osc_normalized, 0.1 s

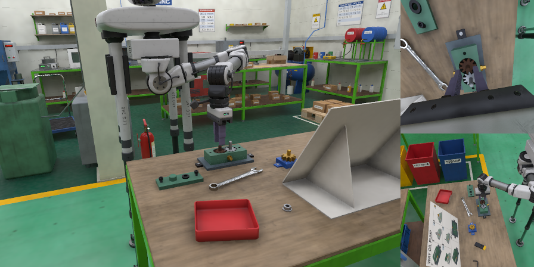R 595 129 85, 1 0 -100, -100 -1 -1, 28. Base. Camera 1435 -237 414, -90 31 -31, 34 94 -3

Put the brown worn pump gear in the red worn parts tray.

[-0.002, 0.003, -0.036, 0.000, 0.000, 0.000, 0.49, 0.000, 0.000, 0.000]
